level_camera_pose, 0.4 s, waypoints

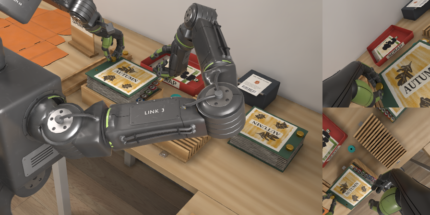R 30 611 988, -75 46 48, 39 89 -25, 21, tips 15 29 124, 24 64 125, 6 65 125, -10 40 66, -21 39 60. L -116 718 1183, -1 100 0, -67 0 -74, 13, tips 16 -34 124, 24 -63 125, 6 -60 124, -10 -41 57, -22 -41 52. Base. Camera 1632, 4 62 79, 100 -7 0
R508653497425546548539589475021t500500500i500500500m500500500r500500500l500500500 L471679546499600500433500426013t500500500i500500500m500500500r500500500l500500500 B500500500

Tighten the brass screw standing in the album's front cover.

R508653497426546548538589475020i500500499m500501500r500499499 L471680546500600500401500484000t498490497i499507498m500503499r500498499
